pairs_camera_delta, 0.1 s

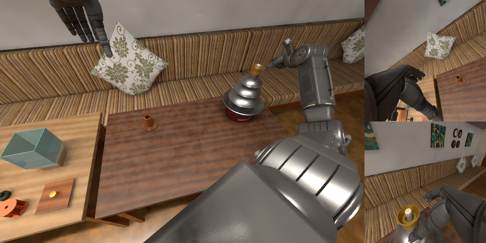R 415 -271 681, -48 12 87, 68 -57 45, 80, tips 13 -7 104, 20 86 105, 6 85 106, -9 34 54, -18 33 49. L -170 -163 296, 0 64 77, 58 63 -52, 81, tips 13 10 103, 18 -89 104, 3 -90 105, -11 -90 102, -24 -88 86. Camera 728, 0 -64 -77

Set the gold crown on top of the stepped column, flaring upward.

R: position x=+50 y=+10 z=-27 rotation rx=-0.1 ry=+0.0 rz=-0.1 grip=+1 thumb thumb_x=+0 thumb_y=+0 thumb_z=+0 index index_x=+0 index_y=+0 index_z=+0 middle middle_x=+0 middle_y=+0 middle_z=+0 ring ring_x=+0 ring_y=+0 ring_z=+2 little little_x=+1 little_y=+0 little_z=+1 | L: position x=+0 y=+0 z=+0 rotation rx=+0.1 ry=+0.0 rz=+0.0
